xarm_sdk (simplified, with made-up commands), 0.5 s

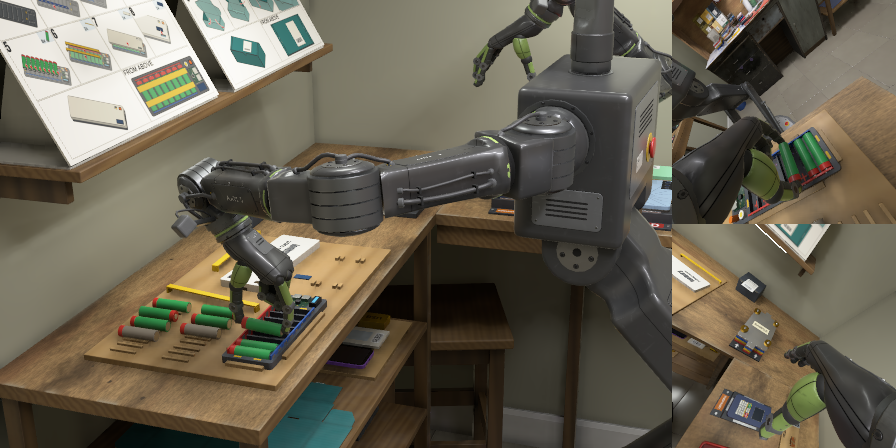R 267 -380 267, 0 0 -100, 100 0 0, 96, tips 15 -12 123, 21 106 124, 4 106 125, -13 107 122, -28 104 102. L 409 393 56, 8 1 -100, 99 9 8, 40, tips 15 -10 124, 15 -85 125, 7 -45 62, -10 -42 56, -22 -41 51. Base. Camera -307 1585 721, 41 -84 -35, -90 -43 -3
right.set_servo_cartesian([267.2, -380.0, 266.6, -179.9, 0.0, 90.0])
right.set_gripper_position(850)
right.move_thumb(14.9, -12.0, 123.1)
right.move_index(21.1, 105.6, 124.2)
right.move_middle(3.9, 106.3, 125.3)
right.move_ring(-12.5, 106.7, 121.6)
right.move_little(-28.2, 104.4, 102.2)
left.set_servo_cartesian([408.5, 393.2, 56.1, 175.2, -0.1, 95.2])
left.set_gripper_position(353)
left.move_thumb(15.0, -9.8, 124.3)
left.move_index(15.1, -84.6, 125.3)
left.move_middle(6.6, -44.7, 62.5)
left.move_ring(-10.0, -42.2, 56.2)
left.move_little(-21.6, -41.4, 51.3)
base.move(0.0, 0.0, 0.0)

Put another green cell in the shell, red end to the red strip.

right.set_servo_cartesian([267.2, -380.1, 266.7, -179.9, 0.0, 90.0])
left.set_servo_cartesian([408.5, 392.9, 47.3, 174.6, -0.2, 95.3])
left.set_gripper_position(220)
left.move_thumb(16.1, -23.3, 123.4)
left.move_index(16.0, -70.6, 124.5)
left.move_middle(6.6, -44.7, 62.4)
left.move_ring(-10.5, -41.8, 56.7)
left.move_little(-20.9, -40.5, 51.9)
